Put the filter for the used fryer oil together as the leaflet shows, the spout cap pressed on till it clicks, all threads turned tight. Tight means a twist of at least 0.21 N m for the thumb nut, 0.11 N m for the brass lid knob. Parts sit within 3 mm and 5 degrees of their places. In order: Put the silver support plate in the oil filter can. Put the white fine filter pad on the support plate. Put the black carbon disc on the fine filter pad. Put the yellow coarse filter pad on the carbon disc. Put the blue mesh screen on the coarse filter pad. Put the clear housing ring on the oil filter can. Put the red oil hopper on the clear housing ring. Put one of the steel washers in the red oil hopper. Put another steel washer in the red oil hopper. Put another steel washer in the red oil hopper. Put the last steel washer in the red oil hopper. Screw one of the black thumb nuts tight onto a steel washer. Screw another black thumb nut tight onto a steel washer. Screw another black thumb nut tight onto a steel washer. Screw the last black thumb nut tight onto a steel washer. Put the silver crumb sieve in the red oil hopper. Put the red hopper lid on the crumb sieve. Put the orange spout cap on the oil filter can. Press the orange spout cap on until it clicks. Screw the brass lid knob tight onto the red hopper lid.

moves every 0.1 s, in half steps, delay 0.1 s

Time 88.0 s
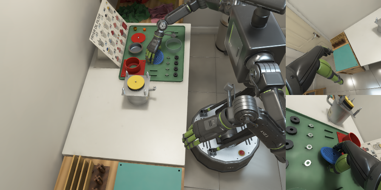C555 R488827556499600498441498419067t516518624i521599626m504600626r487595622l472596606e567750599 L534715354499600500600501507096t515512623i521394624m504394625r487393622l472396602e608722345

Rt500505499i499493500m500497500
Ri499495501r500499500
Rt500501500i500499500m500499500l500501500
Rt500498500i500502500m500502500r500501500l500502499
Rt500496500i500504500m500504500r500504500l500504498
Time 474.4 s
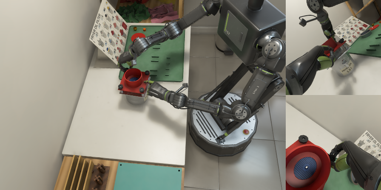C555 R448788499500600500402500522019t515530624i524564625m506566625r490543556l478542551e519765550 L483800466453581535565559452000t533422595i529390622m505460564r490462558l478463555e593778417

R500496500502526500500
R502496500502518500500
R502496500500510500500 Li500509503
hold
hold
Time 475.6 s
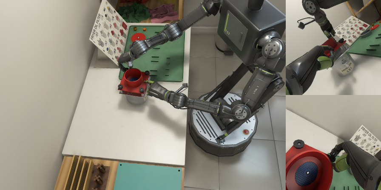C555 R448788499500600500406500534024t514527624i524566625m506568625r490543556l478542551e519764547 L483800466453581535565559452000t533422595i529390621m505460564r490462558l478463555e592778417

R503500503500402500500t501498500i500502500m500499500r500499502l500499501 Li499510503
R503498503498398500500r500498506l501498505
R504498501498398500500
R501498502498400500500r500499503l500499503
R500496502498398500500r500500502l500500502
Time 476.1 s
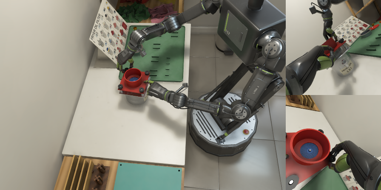C555 R448788499500600501413500451028t515525624i524569625m506569625r490541561l479540555e518764565 L483800467453581535565559452000t533422595i528390621m505460564r490462558l478463555e592778417

R500496502498406500500r500500502 Li500509502
R502496499498442500500l500500502
Rr500500502
R504498499500496502500r500500502l500500502 Li500510503
hold
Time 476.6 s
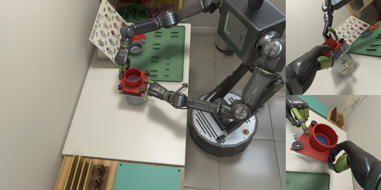C555 R448788499500600500460500408029t515525624i524569625m506568625r490541563l478540557e514757566 L483800466453581535565559452000t533422595i529390621m505460564r490462558l478463555e592778417

Rr500500502 Li500511503
Rl501500501
Rl501499501
hold
Li499511504
R502498499
hold
R502498499 Li500509503
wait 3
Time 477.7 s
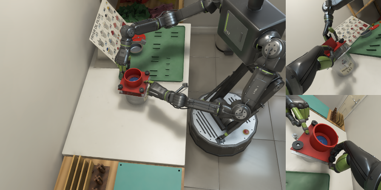C555 R448788499499600500461500408029t515525624i524569625m506568625r491541566l479539560e514758566 L483800466453581535565559452000t533422595i529391622m505460564r490462558l478463555e592778417

R500498500t500504500i500495500m500496500
hold
R502498499500498500500t500504500i500495500m500496500
Rt500499500i500495500m500496500
R502498499500504500500t501510498i499495499m500496499r500500499l500500499
R502498500500516500500t502522494i498491497m499492497r499500497l500500498 Li499509502
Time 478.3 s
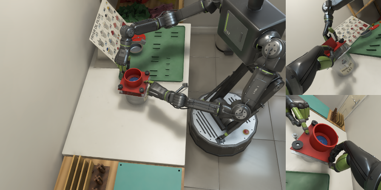C555 R448788499499600500461500408023t515526624i524564626m506564625r491541566l479539560e514757566 L483800466453581535565559452000t533422595i529391622m505460564r490462558l478463555e592778417

R504498501500526500500t503530489i498488495m499489495l501500497
R504498501500534500500t503527490r500500497
R502498500500538500500t503520494i499491497m500490496r500500497l501501497
R500496498500540500500t504516496i498492498
R502496499502536500500t505517495r500500497l500500498 Li500509503
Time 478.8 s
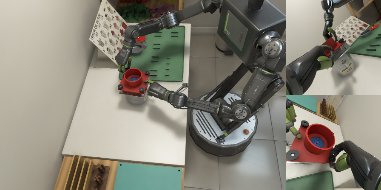C555 R448788499500600500437500423019t512529624i525562625m506565625r490541562l479539556e516760568 L483800466453581535565559452000t533422595i528390621m505460564r490462558l478463555e592778417

R502498499502528500500t506519494i498492498r500500497l500500498
R502498500500520500500
Rt507520494i498491497r500501497l500501498
Rt507519494i498492497l500501498
hold
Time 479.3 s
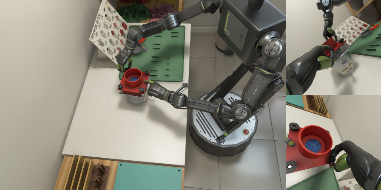C555 R448788499500600500423500436019t512529624i524562625m507565625r490541558l479540553e517762567 L483800466453581535565559452000t533422595i529390621m505460564r490462558l478463555e592778417

Rr500501499l500501499
R502496500500504500500
R502496500500516500500
R502498499500528500500t508519494r499501499
R502498499500538500500
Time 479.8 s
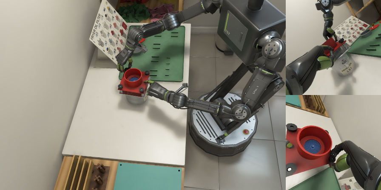C555 R448788499500600500419500442020t513529624i524562625m507565625r490542557l478541551e518762567 L483800466453581535565559452000t533422595i529390621m505460564r490462558l478463555e592778417

R502498499500542500500
R502498499502542500500
R502498499502540500500
R502496500500532500500t510520494m499488496l500501500
R502496500500520500500
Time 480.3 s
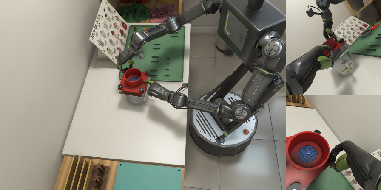C555 R448788499500600500403500475019t512529624i524561625m507565625r490543556l478541551e519765562 L483800466453581535565559452000t533422595i529390621m505460564r490462558l478463555e592778417

R502496500500510500500 Li500509504
hold
hold
Rt512519494m499488495 Li499510503
Li499511503
hold
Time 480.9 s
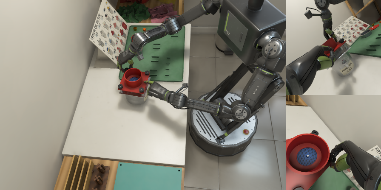C555 R448788499500600500402500481019t512529624i524562625m506565625r490543556l478542551e519765560 L483800466453581535565559452000t533422595i529390622m505460564r490462558l478463555e593778417

R500496500 Li499509503
R500496502 Li500509502
hold
Li500508502
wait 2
R502496500500512502500
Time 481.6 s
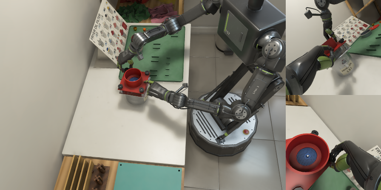C555 R448788499500600500402500480019t513529624i524561625m506564625r490543556l478542551e519765560 L483800466453581535565559452000t533422595i529390621m505460564r490462558l478463555e592778417

R500496500500522502500
R500496500502528500500
R500496500502532500500
R500496500500534500500
R500496500500530500500
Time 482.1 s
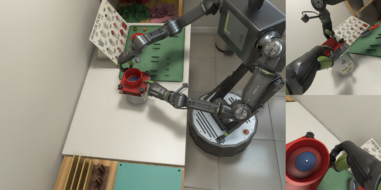C555 R448788499500600500400500502019t513529624i524561625m506564625r490543556l478542551e519765556 L483800466453581535565559452000t533422595i529390621m505460564r490462558l478463555e592778417

R502496500500524500500
R501496502500516502500
hold
R500496502500504500500
hold
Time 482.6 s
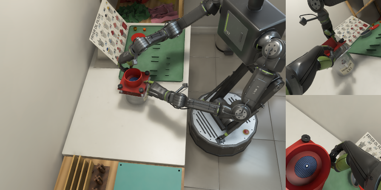C555 R448788499500600500401500516019t512529624i524560625m506565625r490543556l478542551e519765553 L483800466453581535565559452000t533422595i529390621m505460564r490462558l478463555e592778417

Rt513520494i498495499m500488495
Rt510515496i499496499m500491496
R501496502t500505499i500499500m500497499e495492503
R501496502502496500500t493497500i501502500m500501500
R501496502500488500500t494495500i500504500m500503500
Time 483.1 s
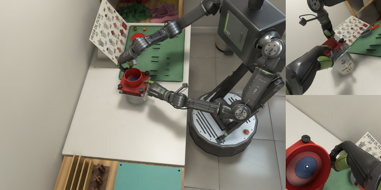C555 R447788499500600500401500516018t517529624i524560625m506565625r490543556l478542551e518765553 L483800466453581535565559452000t533422595i529390621m505460564r490462558l478463555e592778417

R503494503500482500500t495495500i500505500m500504500 L506504499
R503488503 L509496498
R502478500m500501500 L509488496
R502476499500498500500t501500500i500503500r500498502l500499501 L509484496i500508502
R504478499t502501500i500503500r500498506l501498505 L507484496i500505501
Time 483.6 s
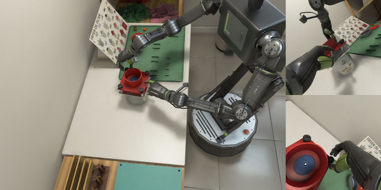C555 R447785499500600500400500507028t512524625i524565625m506569625r490543556l478542551e518764555 L484799466453582534566558452000t533422595i529395623m505460564r490462558l478463555e593778416

Rr500500505l500499503 L507488497
R502494500t502501500i500502501r500500503l501498505 Li500495499
Rr500500502l500500503 L502496500i500493498
Rr500500502l500500502 Li500493498
Rr500500502l500500502
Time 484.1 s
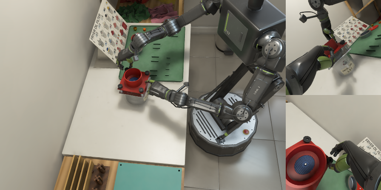C555 R447783499500600500400500507029t514525625i524569626m506569625r490541562l478540557e517763555 L484797465454582534566557451000t533422595i529393622m505460564r490462558l478463555e593777415

Rr500500502
R502492500r500500502
R502482500r500500502l501500501
R502474500
R502474500r500499501
R502482499l500499501
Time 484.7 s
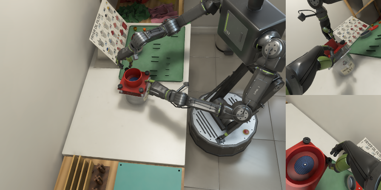C555 R447780499500600500400500507029t514525625i524569626m506569625r490541565l478540559e516761554 L484797465454582534566557451000t533422595i529391622m505460564r490462558l478463555e593777415

R504490499
hold
hold
hold
Rt500498500i500504500m500501500
Rt500484502i500519500m500511501r500500506l501500501
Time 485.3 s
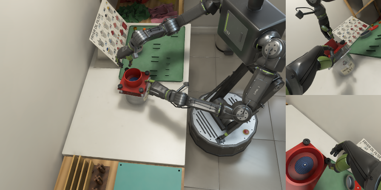C555 R448778499500600500400500507029t514525625i524569626m506569625r490540566l478539560e516761554 L484797465454582534566557451000t533422595i529391622m505460564r490462558l478463555e593777415

Rt499464498i499538494m500532497r499507527l501500515
R502498500t499452489i498546487m499548490r497545548l497522540
Rt499457483i497539484m498549482r496578536l490561539
Rt500472483m498531485r495581511l490585506
Rt501487489i499513491r501545494l493564485
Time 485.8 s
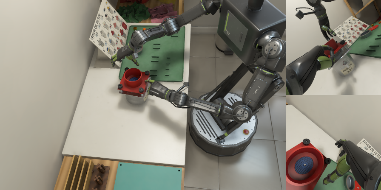C555 R448778499500600500400500507096t513472614i522621613m505622614r486596616l473576606e516761554 L484797465454582534566557451000t533422595i529391622m505460564r490462558l478463555e593777415

Rt502495495i500506496m500504497r502515494l499527484
Rr503508495l501506493
R502500509500498500500t501507507i500488509m500489509r501492508l503492508 L504490499498500500500
R504502526500492500500t500512509i500487510m500489510l503490509 L510474494497498497500
R507506549500484500500t500511509i500487510m500489510l501495505 L522462485496494493500
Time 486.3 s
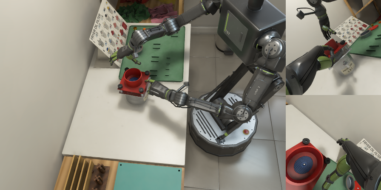C555 R448778500500600500400500505096t515467610i521624612m504625613r487624611l471617592e516761555 L485796465454582533566557451000t533422595i529391622m505460564r490462558l478463555e593777414

R508512570500478500500t500509506i500496503m500495504l500498501 L539454474491488486500
R510516591500472500500t500503503i499500500m500499500 L559458456487482478500
R512522609500464500500t500500499i500497501m500497500 L578468440485478474500
R513524620500460500500t500495496i500498501m500498501 L588478430484476472500
R514524624500458500500t500500499 L593482425485474468500
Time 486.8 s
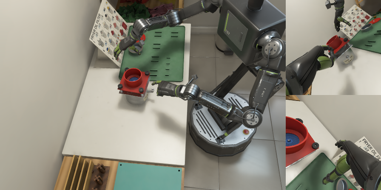C555 R449784524500600500402500478096t515477617i521615618m504616619r487616617l472612596e522765577 L500787453465592518582539457000t533422595i529391622m505460564r490462558l478463555e601773405

R514526624500458500500t500505503m500501500 L592486423487474466500
R512528626500458500500t500513506i500495502m500498500 L589486424489476467500
R513532622500458498500t500501501i500500501m500500501 L581488435491480469500
R511542620500458498500t500502500i500499500m500498501 L569490442492482473500
R510556607500460500500t500507502i500497501m500497501 L553494457495486478500
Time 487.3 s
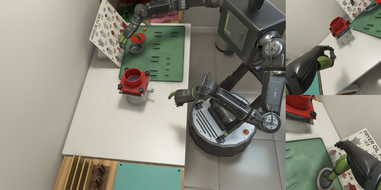C555 R453793558500600501418500442096t515482620i521613620m504615620r487616617l472612596e536759606 L524783433490600502596510475000t533422595i529391622m505460564r490462558l478463555e614764393

R509570584500462500500t500497499i500501500m499500500l500499501 L538496470497492485500
R507574559500466500500i500503499 L523498481500496492500
R505566532500474500500m500502500l500500501 L510500492501498496500
R504546511500482500500l500501500
R503522503502490500500
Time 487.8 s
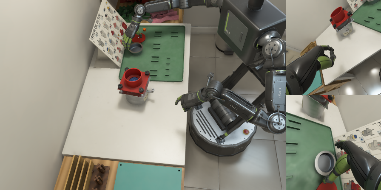C555 R454811575500600500439500421096t515479618i521615619m504615621r487616617l472612597e540759610 L531783427500600500598500481000t533422595i529391622m505460564r490462558l478463555e619759389

R502506499
R504500499
R504500499
hold
hold
L502498499
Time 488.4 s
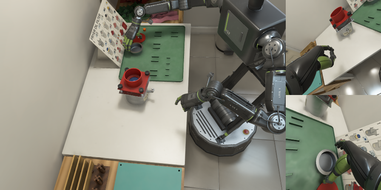C555 R454813575500600500441500419096t515479618i521615619m504615621r487616617l472612597e540761608 L531783427500600500598500481000t533422595i529391622m505460564r490462558l478463555e619759389

hold
hold
hold
hold
L502500499
hold
hold
L502498499
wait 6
R504512499
R504528499
R504536499
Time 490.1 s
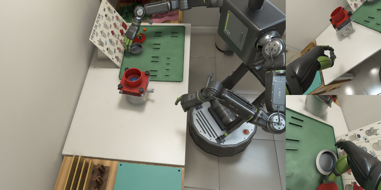C555 R454814575500600500441500419096t515479618i521615619m504615621r487616617l472612597e540761608 L531783427500600500598500481000t533422595i529391622m505460564r490462558l478463555e619759389

R504536501
R504532501
R504526501
R502514499
R502502499500498500500
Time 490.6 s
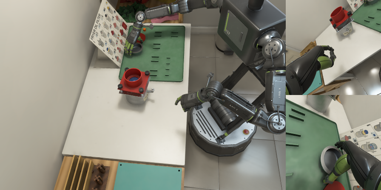C555 R455824576500600500441500419096t515479618i521615619m504615621r487616617l472612597e540765605 L531783427500600500598500481000t533422595i529391622m505460564r490462558l478463555e619759389

hold
Rt500506503i500495503m500494503r500494503l500496503
hold
Rt500506503i500495503r500494503
Rt500504503i500495503m500495503r500495503l500493505
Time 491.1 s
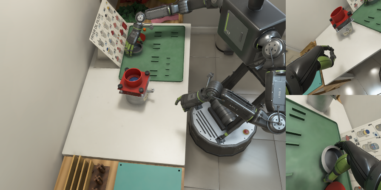C555 R455825575500600500442500419096t515482620i521612621m504611623r487612619l472609599e540765605 L531783427500600500598500481000t533422595i529391622m505460564r490462558l478463555e619759389

Ri500496503m500496502r500496502
Rt500503501i500495502m500495501r500496501
Rt500501500i500498500m500495500r500495500
Rm500495500r500495500
Rm500494500r500494500l500501499
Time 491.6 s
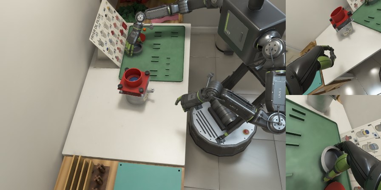C555 R455825575500600500442500419096t515482621i521608623m504604625r487605621l472602603e540765605 L531783427500600500598500481000t533422595i529391622m505460564r490462558l478463555e619759389

Rm500494500r500494500l500503498
Rm500495500r500494500
Rm500495500r500494500l500504498
Rm500495500r500494500
Rm500495500r500494500
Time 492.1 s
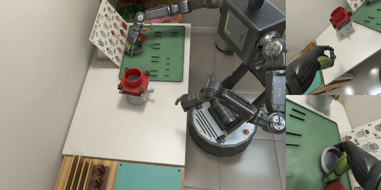C555 R455825575500600500442500419096t515483621i521608623m504596625r487595621l471606601e540765605 L531783427500600500598500481000t533422595i529391622m505460564r490462558l478463555e619759389

Rm500495500r500494500
Rt500506502i500497501m500499500r500503500l500498501
Rt500511504i500495502m500499500
Ri500494502
Rm500497500r500501500l500501499
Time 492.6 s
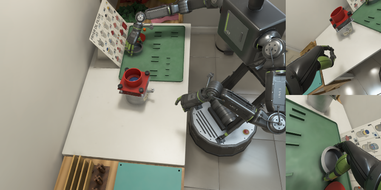C555 R455825575500600500442500419096t515484621i522607624m504593625r487594621l472605602e540765605 L531783427500600500598500481000t533422595i529391622m505460564r490462558l478463555e619759389

Rl500502499
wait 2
R500482498i499496501l501498501
R500462498
R501438494
R503420486t500508502m500495500l500501499
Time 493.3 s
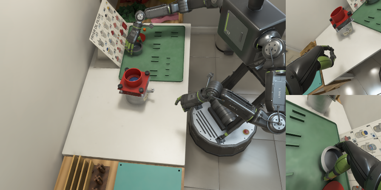C555 R455821576500600500442501419096t515485622i521605624m504594625r487594621l472605601e540764606 L531783427500600500598500481000t533422595i529391622m505460564r490462558l478463555e619759389

R502404472
R503396451
R506400430
R506408413
R507420401
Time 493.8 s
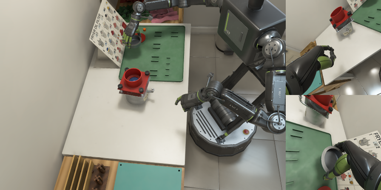C555 R455797565500600500442500419096t516486622i521605624m504594625r487594621l472606600e538757610 L531783427500600500598500481000t533422595i529391622m505460564r490462558l478463555e619759389

R507430391498498500500t499506502
R508442387
R507450382
R507454381
R507456381
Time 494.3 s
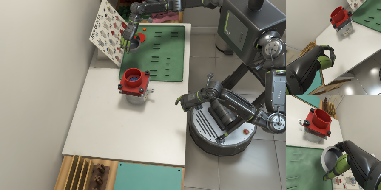C555 R456779536500600500442500418096t515485622i521605624m504594625r487594621l472606600e526756597 L531783427500600500598500481000t533422595i529391622m505460564r490462558l478463555e619759389

R508456379
R505458380
R505458380498498501500
R507460382
R508470387
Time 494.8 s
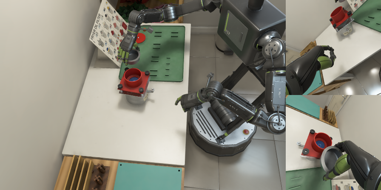C555 R457768503500600500443500418096t515485622i521605624m504594625r487594621l472606600e514754574 L531783427500600500598500481000t533422595i529391622m505460564r490462558l478463555e619759389

R507482399
R506508431
R502526464
R501526488
R502512499t498507502i501497501
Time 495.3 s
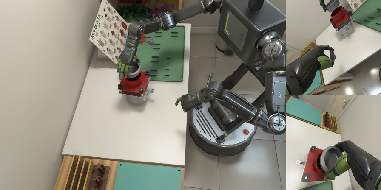C555 R459767480500600500443500418096t515485622i521605624m504594625r487594621l472606600e511752556 L531783427500600500598500481000t533422595i529391622m505460564r490462558l478463555e619759389

R501504504
R501500504
hold
hold
R501498502t501507502i499497501
hold
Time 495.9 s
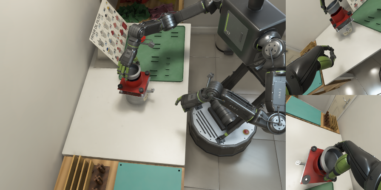C555 R459769479500600499443499418096t514485622i522605624m504594625r487594621l472606600e512753556 L531783427500600500598500481000t533422595i529391622m505460564r490462558l478463555e619759389

hold
hold
hold
R502496500502500500500
hold
hold
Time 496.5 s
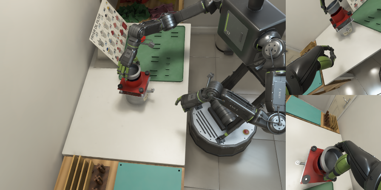C555 R459769479499600500443500418096t515485622i521605624m504594625r487594621l472606600e512753556 L531783427500600500598500481000t533422595i529391622m505460564r490462558l478463555e619759389

hold
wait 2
R505506505
R506514508
R504516507
R503514503
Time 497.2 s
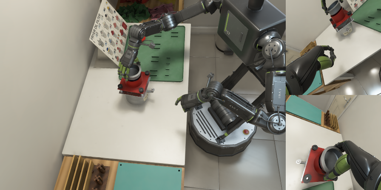C555 R459771480499600500443500418096t515485622i521605624m504594625r487594621l472606600e512754557 L531783427500600500598500481000t533422595i529391622m505460564r490462558l478463555e619759389

R501514502
R501512502
hold
hold
hold
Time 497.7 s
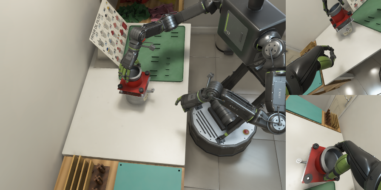C555 R459775480500600500443500418096t515485622i521605624m504594625r487594621l472606600e513756557 L531783427500600500598500481000t533422595i529391622m505460564r490462558l478463555e619759389

hold
hold
R501498502
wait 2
R501502502
R501504502t500505501i500498501m500497500
R501504502t500502500i500499500m500499500
Rt500499500i500501499m500501500r500501500l500501499
Rt499496499i500504498m500503500r500504500l500503498
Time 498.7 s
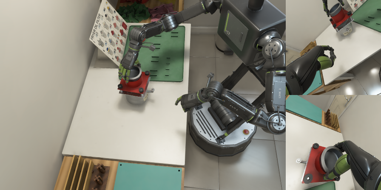C555 R459775480499600500443500418096t516486622i521606624m504594625r487594621l472606600e513756558 L531783427500600500598500481000t533422595i529391622m505460564r490462558l478463555e619759389

Rt500495498i500505497m500506500r500506500l500506496
Rt500498499i500505497m500515499r500510500l500503498
Rt500502501i500501500l500499501
Ri500497502m500507499r500507499l500496503
Rt500504502i500495503m500501500r500504499
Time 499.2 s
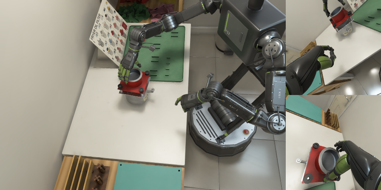C555 R459776480500600500443500418096t515482621i521612621m504609624r487605622l472610598e513757558 L531783427500600500598500481000t533422595i529391622m505460564r490462558l478463555e619759389

Rt500503501l500497502
Rt500498498i500505497m500505497r500508496l500504497
Rt500493496i500507496m500507496r500508496l500506496
R501496502
Rt500496497
